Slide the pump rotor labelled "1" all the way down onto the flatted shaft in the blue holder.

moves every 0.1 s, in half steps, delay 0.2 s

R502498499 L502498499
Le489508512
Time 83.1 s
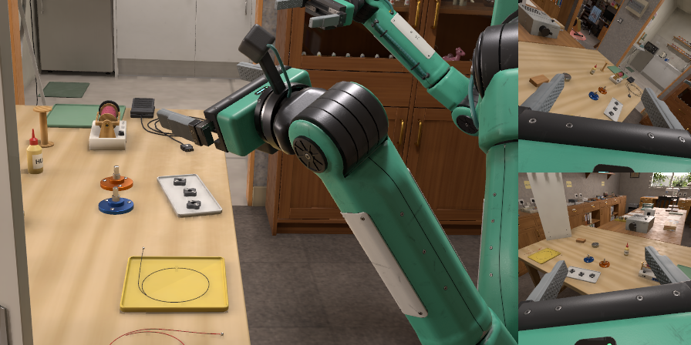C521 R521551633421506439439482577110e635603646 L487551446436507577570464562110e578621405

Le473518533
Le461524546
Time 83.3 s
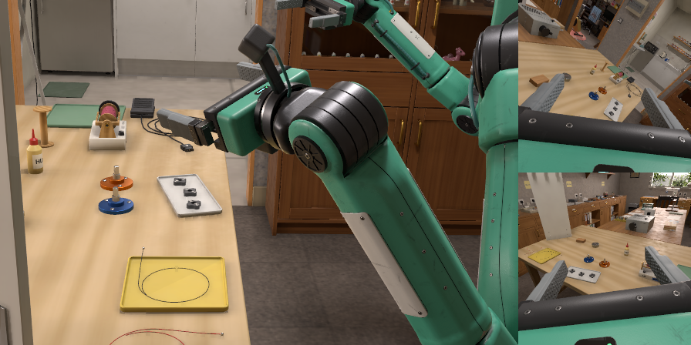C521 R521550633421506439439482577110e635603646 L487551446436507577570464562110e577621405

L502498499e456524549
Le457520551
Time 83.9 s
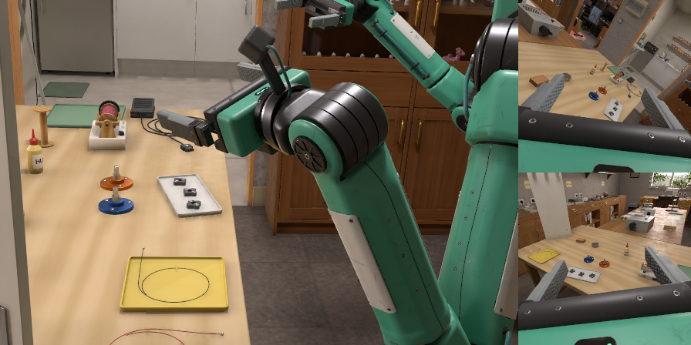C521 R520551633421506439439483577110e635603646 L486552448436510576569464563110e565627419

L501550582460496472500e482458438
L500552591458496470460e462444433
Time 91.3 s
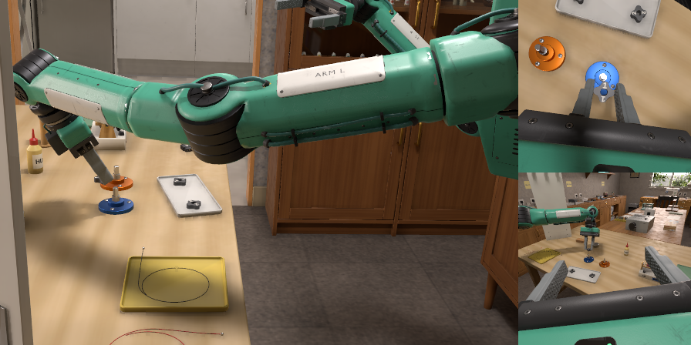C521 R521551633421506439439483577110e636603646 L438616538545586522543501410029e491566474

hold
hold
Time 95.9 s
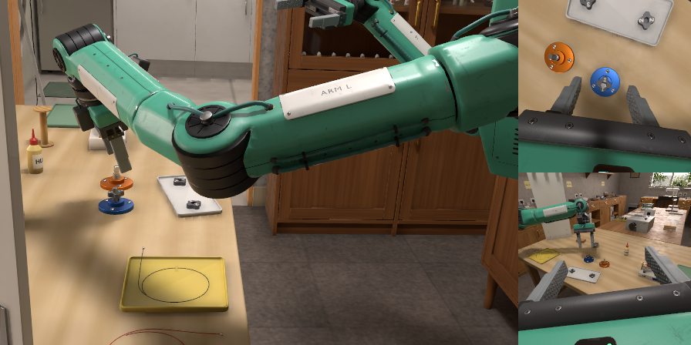C521 R521551633421506439439483577110e636603646 L443608540515595526549516414064e493571452

L506476492501490534500
L508476493503490533500
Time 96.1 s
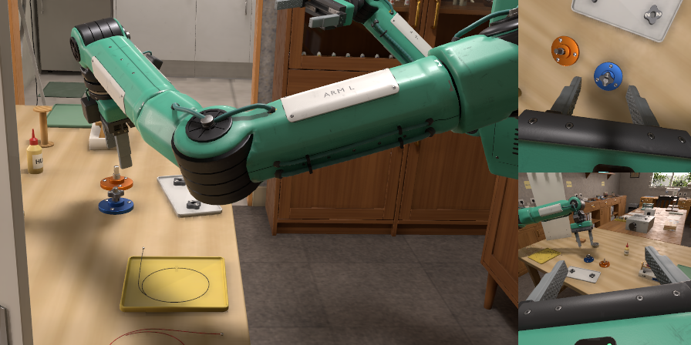C521 R521551633421506439439483577110e636603646 L444605539502596526549522416064e493570447

L507476491504490535500
L509474490502490535500
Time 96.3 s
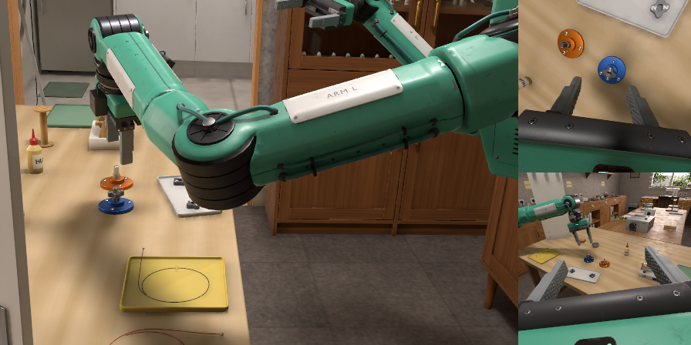C521 R521551633421506439439483577110e636603646 L444603539488596526549529418064e494570443

L513474489501492534500
L516474486500492530500
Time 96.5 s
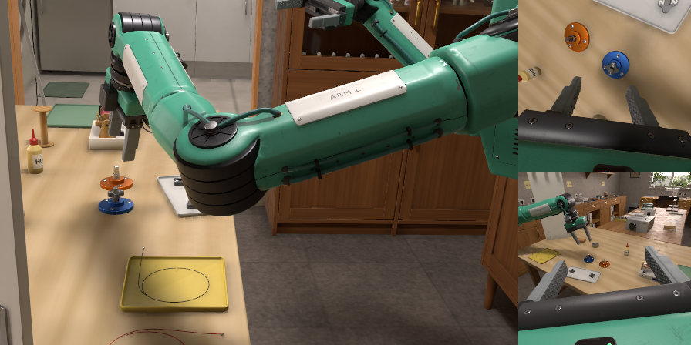C521 R521551633421506439439483577110e636603646 L445600538475593527548536420064e495570439

L519476487500492525500
L516482490502496516500
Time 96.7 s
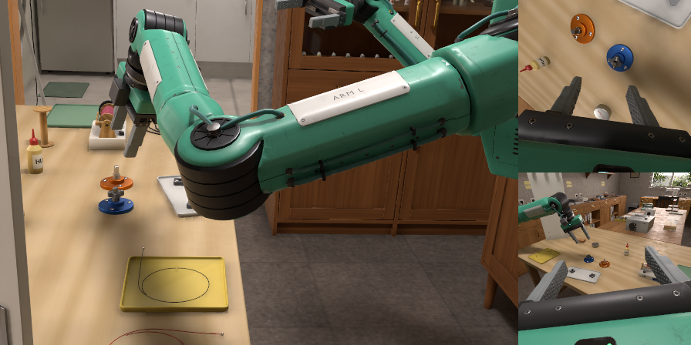C521 R521551633421506439439483577110e636603646 L446598536463589526545542421064e496569435

L509492495501498508500
hold
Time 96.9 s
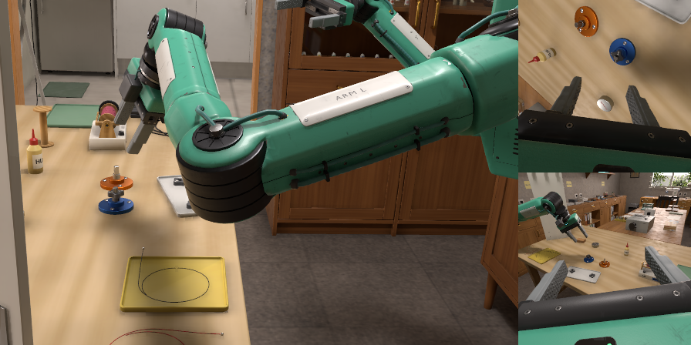C521 R521550633421506439439482577110e636603646 L448595535454586525543546422064e496569433

L500498500500500500500
hold
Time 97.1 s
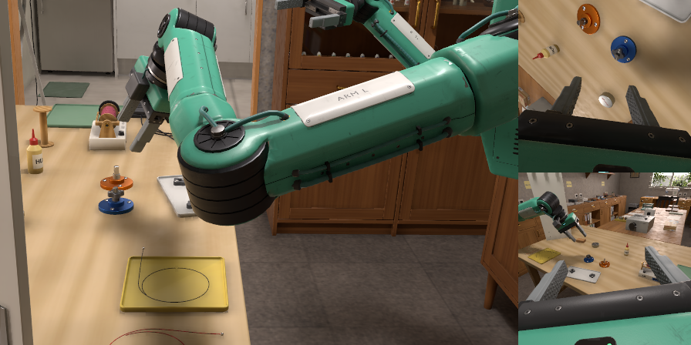C521 R521550633421506439439482577110e636603646 L448595535452584525543547423064e496569433

hold
hold
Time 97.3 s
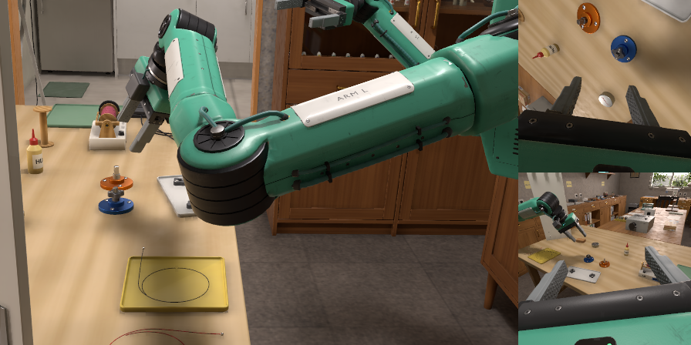C521 R520551633421506439439483577110e636603646 L448595535453585525543547423064e496569433

hold
hold
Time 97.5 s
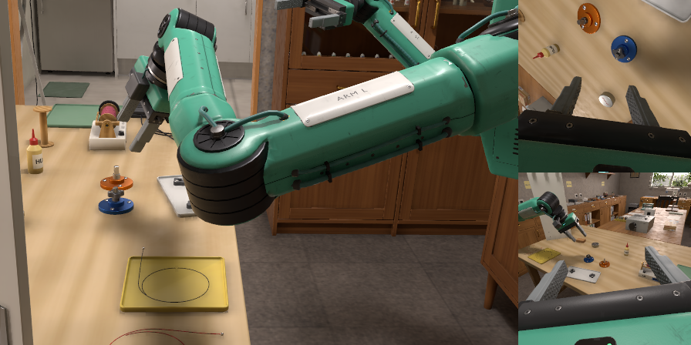C521 R521550633421506439439483577110e636603646 L448595535453585525543547423064e496569433

hold
hold
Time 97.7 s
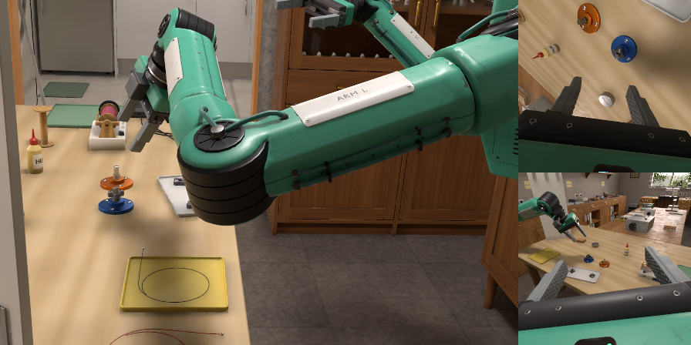C521 R521551633421506439439483577110e636603646 L448595535453585525543547423064e496569433

hold
hold
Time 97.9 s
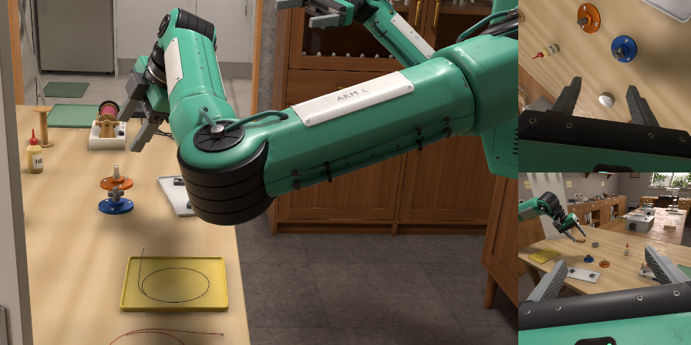C521 R521551633421506439439483577110e636603646 L448595535453585525543547423064e496569433

hold
hold
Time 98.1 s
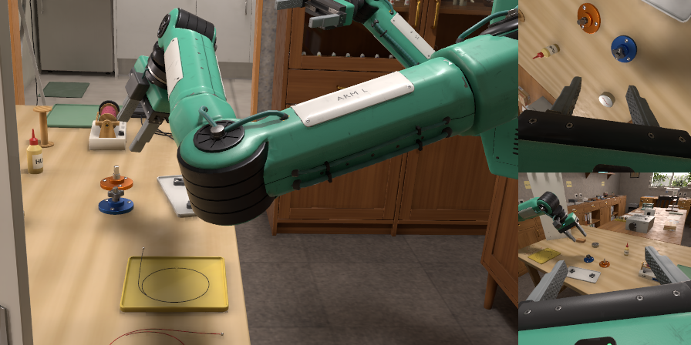C521 R521551633421506439439483577110e636603646 L448595535453585525543547423064e496569433

done
